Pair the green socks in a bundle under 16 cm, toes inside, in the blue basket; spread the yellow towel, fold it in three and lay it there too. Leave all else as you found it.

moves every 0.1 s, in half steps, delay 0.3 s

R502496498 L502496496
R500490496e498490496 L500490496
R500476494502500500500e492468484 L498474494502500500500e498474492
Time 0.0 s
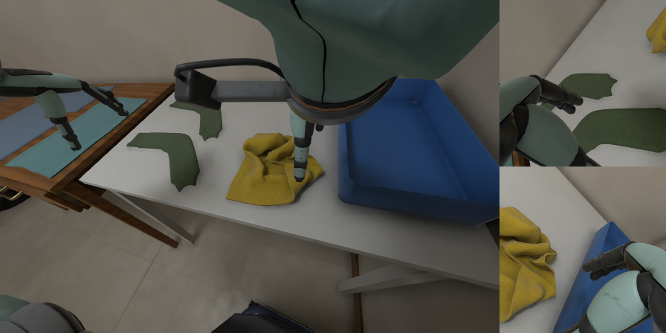C550 R514543290500600500539500592081t513490603i518589604m503590605e576494245 L425537312500600500460500408081t513510603i518411604m503410605e368538259 E524531

R498458490e488446474 L498458490e494454486
R498446490502500500500e485436472 L500446490502500500500e496440486
R500440494e485436472 L500440494e498434490
R502452498e488446480 L502450498e498442492
R504460502e490452484 L504458500e496446492
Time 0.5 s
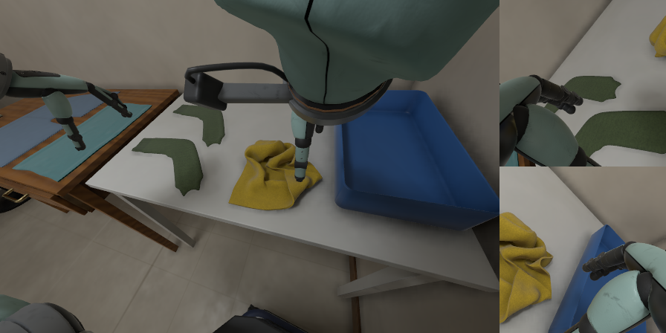C549 R515543293500600501540499592081t513490603i518589604m503590605e576494244 L427538315500600501460501408081t513510603i518411604m503410605e369540261 E524531

R504460502e490454486 L502460500e496448490
R502460498e490454486 L502460498e496450490
R502460498e488454486 L502460498e498450494
R504468500500500500500e490458490 L502464500500500500500e498452494
R504480502e490464496 L502476502e496458492
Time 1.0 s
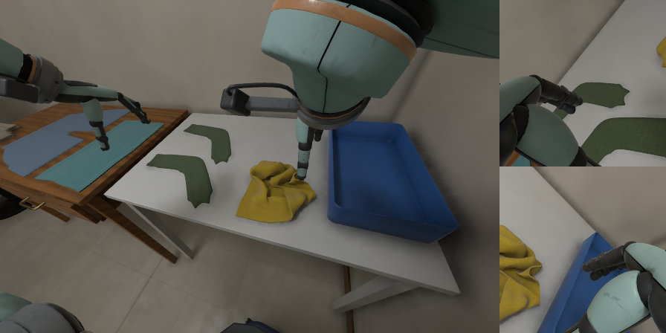C545 R520548302500600501541499591081t513490603i518589604m503590605e576494246 L431542325500600501459501409081t513510603i518411604m503410605e372541268 E524531

R502494502498500502500e494482500 L504492502e498478496
L502500500500500500500e500496500
R502500498500500500500 Le502502502
R502494498 L502494498500500500500
hold
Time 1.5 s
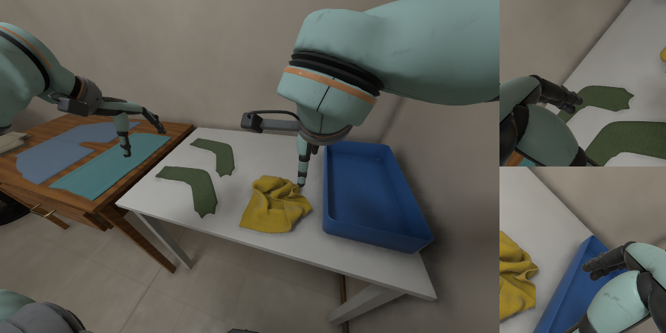C542 R523555309500600499541501591081t513490603i518589604m503590605e577496250 L435549333500600500459500409081t513510603i518411604m503410605e374542274 E524531

B500501500
B502506501
B505516503
L496498502 B508527506
B511537508
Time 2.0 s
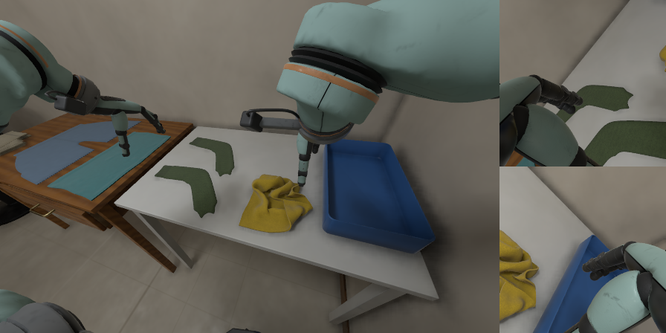C542 R523554309500600500541500591081t513490603i518589604m503590605e576496250 L435548332500600500459500409081t513510603i518411604m503410605e373541274 E524531

B514545509
B516552510
B517558512
B518561513
B518562513
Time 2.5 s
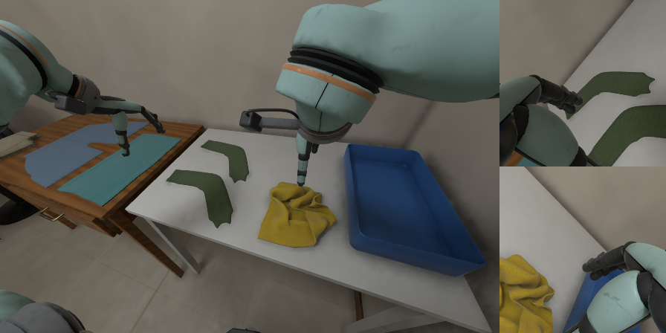C542 R523554309500600500541500591081t513490603i518589604m503590605e578496247 L435548332500600500459500409081t513510603i518411604m503410605e376541272 E524531

B518561512
B518558511
B516554511
B514548510
B512539508
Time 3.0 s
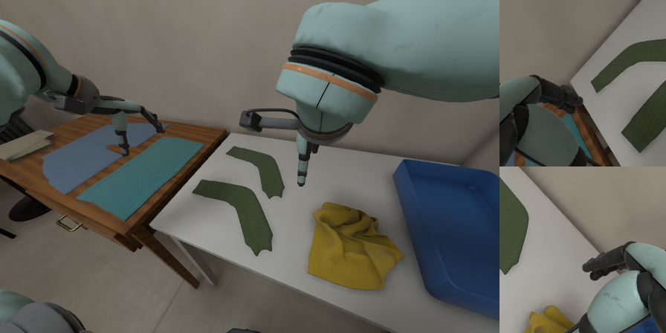C542 R523554309500600500541500591081t513490603i518589604m503590605e580495246 L435548332500600500459500409081t513510603i518411604m503410605e377541271 E524531

B509530506
B506520504
B503509502
hold
hold
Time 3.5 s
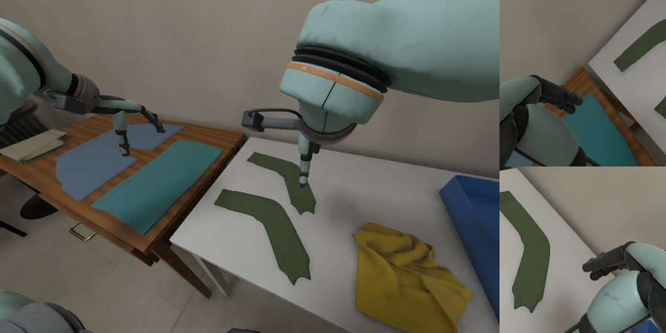C542 R523554308500600499541500591081t513490603i518589604m503590605e579495247 L436548331500600500459500409081t513510603i518411604m503410605e375541272 E524531

hold
hold
hold
hold
hold
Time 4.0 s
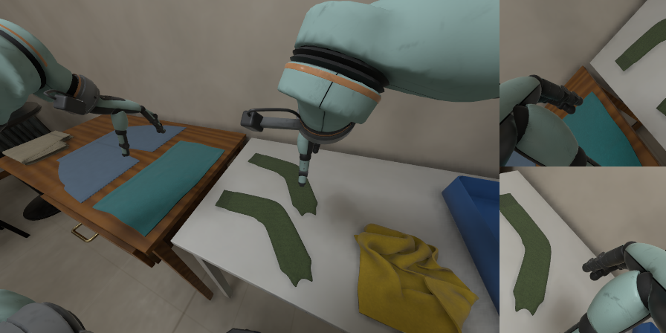C542 R523554309500600500541500591081t513490603i518589604m503590605e576495249 L435548332500600500459500409081t513510603i518411604m503410605e373541273 E524531

hold
hold
E499500
E486503
E459509
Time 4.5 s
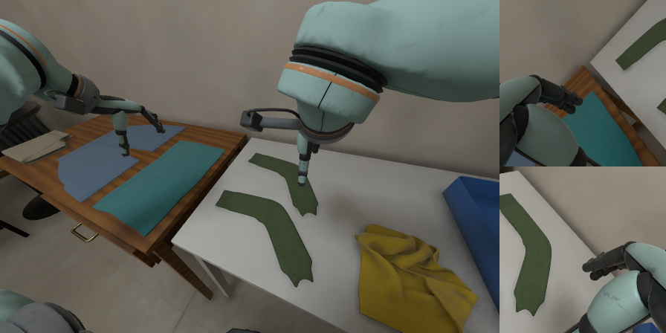C542 R523554309500600500541500591081t513490603i518589604m503590605e576495249 L435548332500600500459500409081t513510603i518411604m503410605e373541273 E524531

E427516
E406521
E404521
E424517
hold
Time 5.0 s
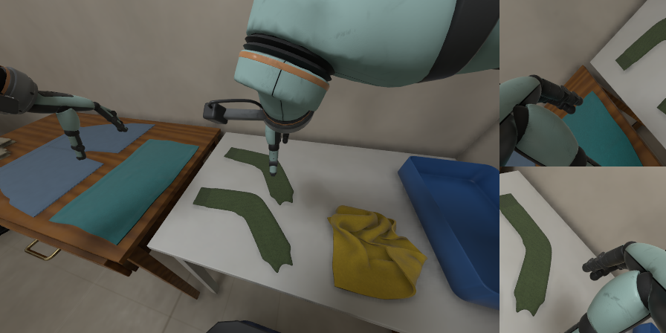C545 R506553312500600500522500597081t513490603i518589604m503590605e571494264 L415547318500600500477500403081t513510603i518411604m503410605e367540248 E513533

hold
hold
hold
hold
hold
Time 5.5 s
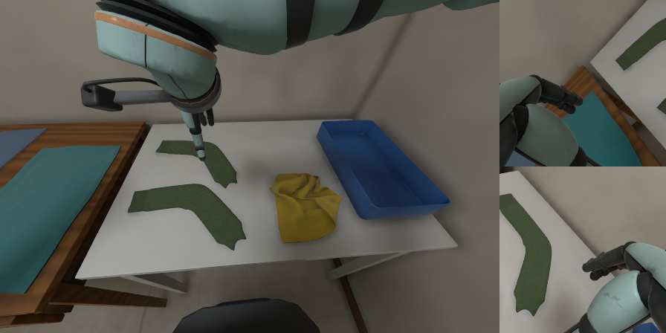C550 R479551311500600500491500600081t513490603i518589604m503590605e556493285 L391545289500600500508500400081t513510603i518411604m503410605e366538207 E495537

hold
L502496498
L494496500502498498500
L480498507504494494500
L463502514507490490500e496526502
L445508521509486486500e494542506
L431516530511484483500e495552510
L424532540513482479500e495562516
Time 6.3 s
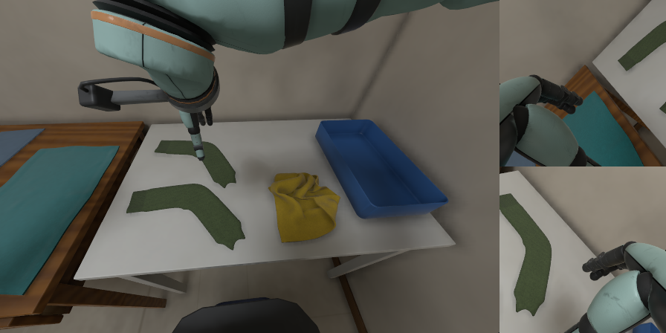C550 R479551311500600500491500600081t513490603i518589604m503590605e555493285 L389545289502600501511501401081t513510603i518411604m503410605e366539206 E494537

Re498504504 L422550550511482475500e499572528
L427570564509484476500e502578548
L444590579507486478500e509582564
L469608596503492480500e518582581
L501614614499498482500e531576601
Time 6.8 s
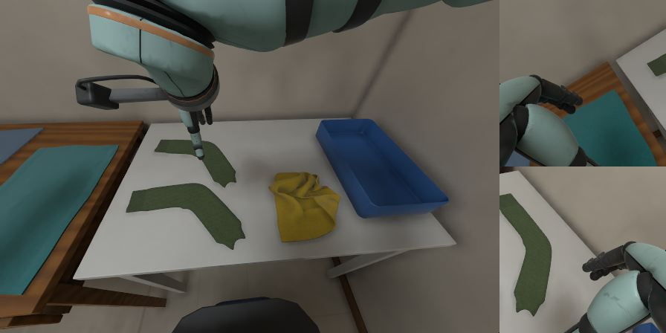C550 R479551311500600500491500600081t513490603i518589604m503590605e556493285 L367555301522597514528507404081t513510603i518411604m503410605e365558213 E494537

L538616628496504490500e542564616
L575608637494512498500e552546624
L603590635494518506500e562528625
L620566628495520514500e570508623
L628544616497522522500e574492615
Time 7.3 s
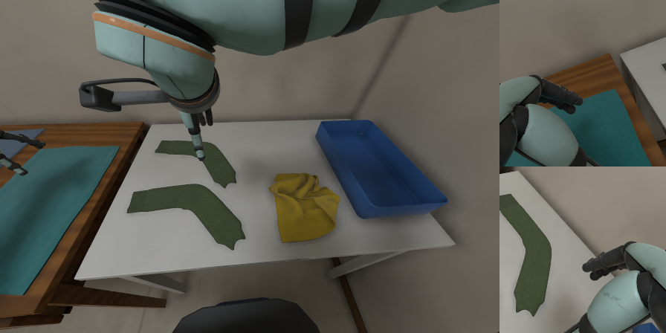C550 R479551311500600500491500600081t513490603i518589604m503590605e556493285 L364583328537592513531501405081t513510603i518411604m503410605e371574235 E494537

L623522600499524528500e575478603
L612504585502524532500e572470589
L597490567506520532500e566466573
L577482552505516528500e557466555
L558478537505514524500e548468542
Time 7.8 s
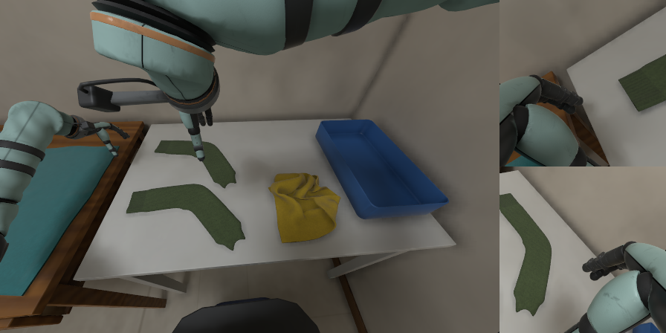C550 R479551311500600500491500600081t513490603i518589604m503590605e555493285 L393601362525597499511496401081t513510603i518411604m503410605e388574267 E494537

L539484524505510518500e535480528
L521488511
L508492502502500504500
hold
L502496496500500500500
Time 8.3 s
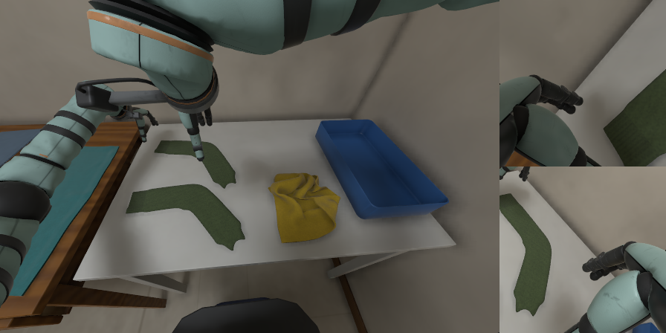C550 R479551311500600500491500600081t513490603i518589604m503590605e555493285 L410598377501600499496499400081t513510603i518411604m503410605e400566281 E494537

hold
hold
R498502494496500504500
R487512487489502513500e498510508
R475522475477506521500e497516514
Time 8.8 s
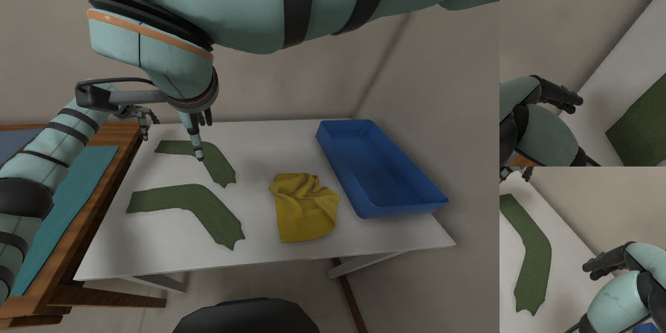C550 R479551311500600500491500600081t513490603i518589604m503590605e555493285 L411598377500600500496500400081t513510603i518411604m503410605e401566282 E494537

R460528464465510530500e497528524
R446530451454514540500e501536530
R435528439440522551500e502548536
R425516432425532558500e504558540
R419498430409542560500e506566542
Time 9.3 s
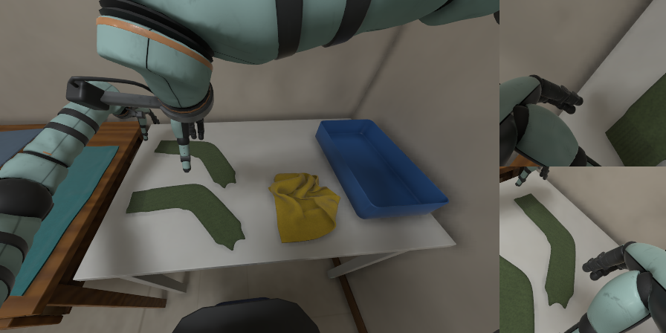C550 R473556305486597483494517598081t513490603i518589604m503590605e555496287 L411598377500600500496500400081t513510603i518411604m503410605e401566282 E494537

R417472436395552563500e506578544
R418446456379562562500e510586542
R427426487361570559500e508596540
R441416531346576555500e512606535
R462422578334578550500e511612529
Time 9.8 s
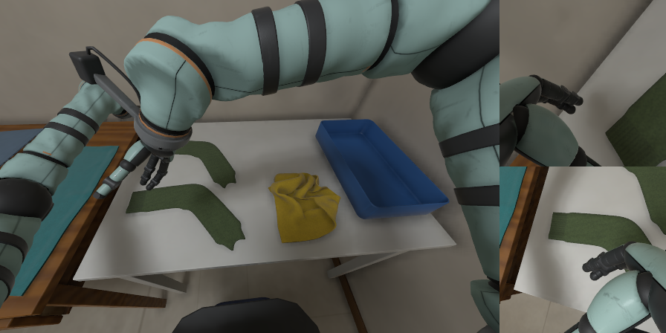C550 R450556285432543440499581559081t513490603i518589604m503590605e554511297 L411598377500600500496500400081t513510603i518411604m503410605e401566282 E494537

R486436625330578546500
R506456662336578546500
R527484679346578545500
R549524678350578543500
R566566661356578541500
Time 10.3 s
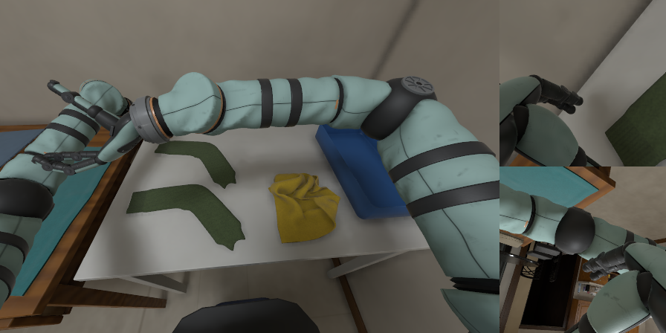C550 R434534301411459518457566438081t513490603i518589604m503590605e556535305 L411598377500600500496500400081t513510603i518411604m503410605e401566282 E494537

R578602632364576537500
R583626596371574532500e494560496
R581634562381570526500e494548496
R575632528393564519500e494544494
R570620503406558512500e494538492
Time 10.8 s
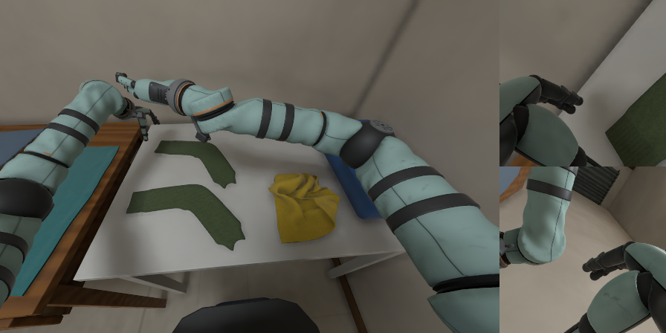C550 R447547350463529588412459476081t513490603i518589604m503590605e556554306 L411598377500600500496500400081t513510603i518411604m503410605e401566282 E494537

R559604483418552506500
R549586472430544503500
R541568472444534501500
R533550474458526498500e496520496
R523532477470518497500e494518496
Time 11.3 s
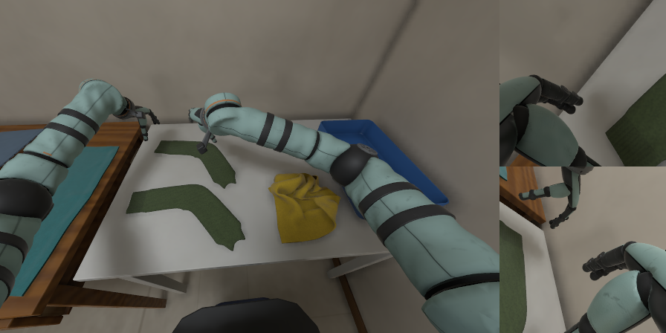C550 R467584356494593536431470566081t513490603i518589604m503590605e555565304 L410598377500600500496500400081t513510603i518411604m503410605e401566281 E494537

R513516483482510499500
R508504492
L502496496
hold
hold
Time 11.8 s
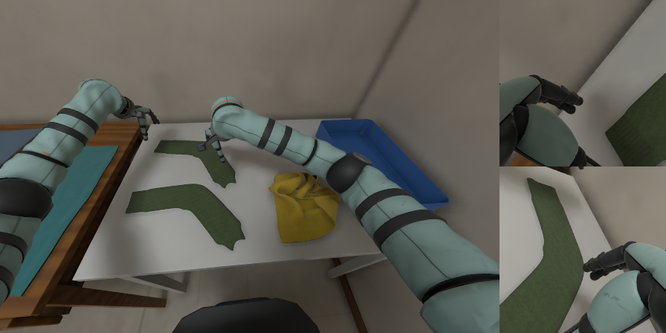C550 R475598349500600500448500585081t513490603i518589604m503590605e556570302 L411598377500600500496500400081t513510603i518411604m503410605e401566281 E494537

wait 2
R502494496
R504492496
hold
R502496498
hold
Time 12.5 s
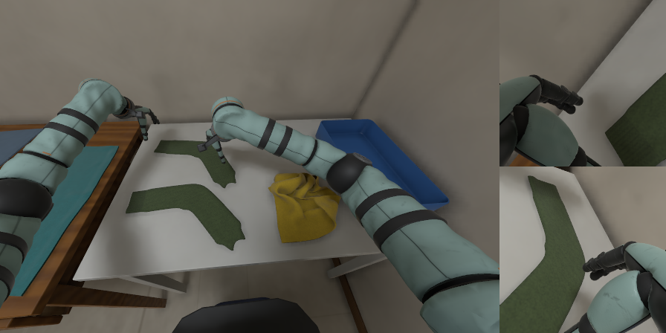C550 R475597349500600500448500585081t513490603i518589604m503590605e556570303 L411598377500600500496500400081t513510603i518411604m503410605e401566281 E494537

Rt500501500i500499500m500499500 Lt500499500i500501500m500501500
R502500498t500506501i500494501m500493500 L502498498t500494501i500506501m500507500
R502504498t500511501i500489501m500488500 L502502498t500489501i500511501m500512500
R502510498t500515501i500486501m500488500 L502510500t500485501i500514501m500512500
R502516496500502500500t500513500i500488500m500488500 L502516500t500487500i500512500m500512500
R502522498t500503500i500499500m500499500 L502520502t500497500i500501500m500501500
R502524498t500514500i500492500m500494500 L502524504t500486500i500508500m500506500
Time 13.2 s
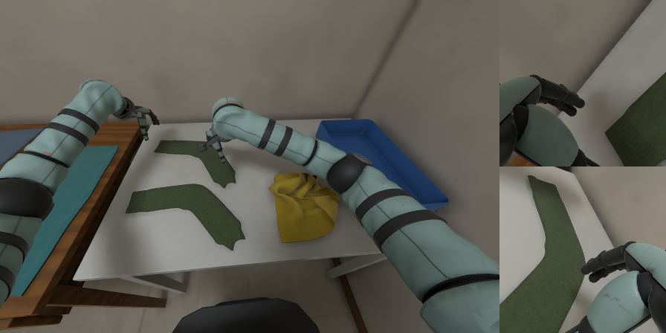C550 R475598349500600500448500585076t513495604i518583605m503584605e556570302 L410598377500600500496500400076t513505604i518417605m504417605e401566282 E494537

R502526498t500504500i500497500m500497500 L502524504t500496500i500503500m500503500
R502528498m500495500 L502524502m500505500
R502528496t500505500i500497500 L502526502t500495500i500503500
R502526496500500500500t501520497i500488499m500493499 L502526504t501480497i500512499m500507499
R502528498t500499500i500499500m500498500 L502526504t500501500i500500499m500501500
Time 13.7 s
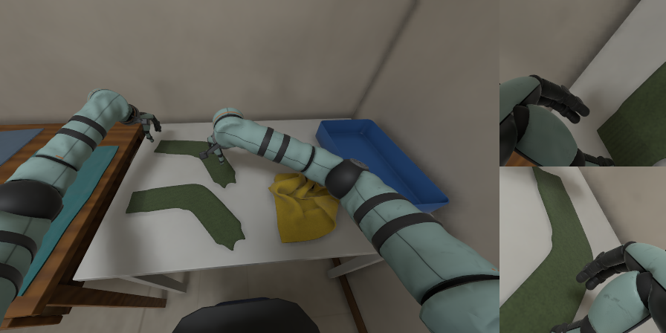C550 R475606349500600500449500586047t513511605i518570606m504572605e556575301 L410606379500600500496500400047t513488605i518431606m504428605e404569282 E494537

R502528498 L502524502i500498500m500501500
R502524498 L502522502i500494500
R502522498 L502520502
R502516498 L500514500
R502508498500500500500 L502508498
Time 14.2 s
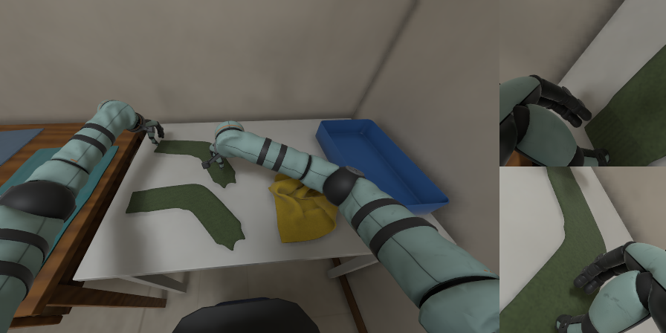C550 R475614349500600500449500586038t513516604i518566606m504568605e555578300 L410614381500600500496500400039t513484604i518434605m504432605e407570284 E494537

R502502496
hold
R502498498
hold
L502496496
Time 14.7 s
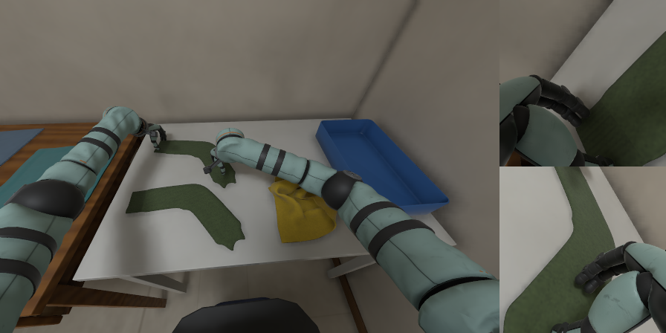C550 R475618349500600500449500586045t513510605i518568606m504569605e555580299 L410618382500600500496500400046t513490605i518431605m504432605e410571285 E494537

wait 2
R502498498 L502498494
R502500498 L500502494
R500500496 L498504492
R500500496 L498502492
R502500496 L496502494
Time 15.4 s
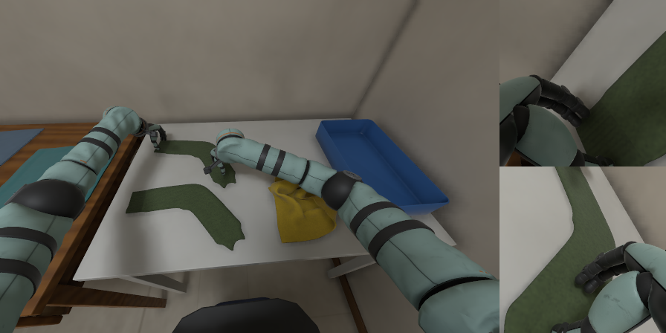C550 R475619349500600500449500586045t513510605i518568606m504569605e555580299 L410619382500600500496500400046t513490605i518431605m504432605e410571285 E494537

R502500498 L498504494
R502500498 L502504494
R502500498 L502504494
R502500498 L500506494500500500500
R502502500 Lt500501500
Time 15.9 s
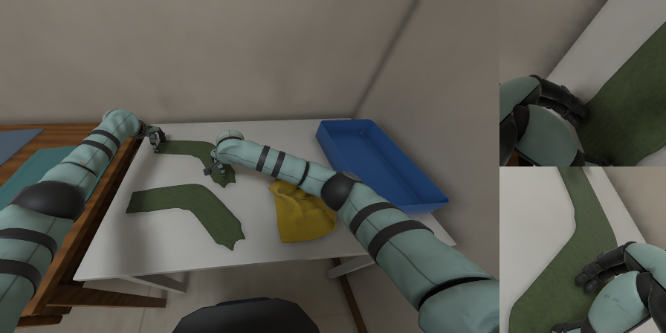C550 R475620348500600500449500586045t513510605i518568606m504569605e555581298 L409621381500600500496500400046t513490605i518431605m504432605e410572285 E494537

L502504494
R500500500t500503500i500496500m500496500 L502504496t500496500i500504500m500503500
R500502500t500504500i500495500m500495500 L500504496t500495500i500505500m500505500
R498502500i500495500m500495500 Li500505500
R498502502t500504500i500494500m500495500 Lt500495500i500505500m500504500
